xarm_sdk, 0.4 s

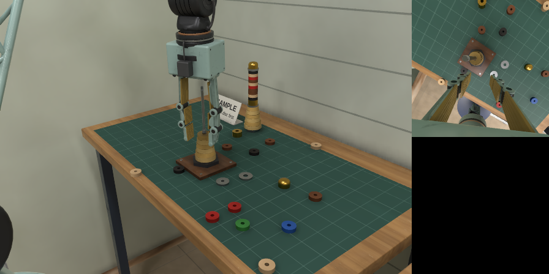R 265 -570 933, 1 -1 -100, -91 -41 -1, 62. Camera -501 -74 1343, 75 -50 -42, -57 -82 -4
arm.set_servo_cartesian([264.8, -570.0, 933.1, -179.7, -0.7, -65.5])
arm.set_gripper_position(298)

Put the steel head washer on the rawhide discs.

arm.set_servo_cartesian([206.2, -637.0, 918.0, -180.1, 0.1, -66.3])
